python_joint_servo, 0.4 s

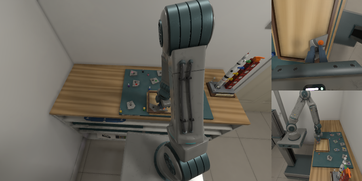R joints -26 29 -22 141 43 16 38, 373 33 67, 0 0 -100, -96 -28 0, 11. Torso joints 535. Base. Camera -5 157 756, 57 6 -82, 10 -99 0
arm.servo_j([-0.450, 0.508, -0.382, 2.464, 0.743, 0.273, 0.670])
arm.gripper.move(0.011)
torso.move(0.535)
base.move(0.000, 0.000, 0.000)

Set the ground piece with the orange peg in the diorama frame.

arm.servo_j([-0.434, 0.514, -0.364, 2.466, 0.755, 0.260, 0.657])
arm.gripper.move(0.000)
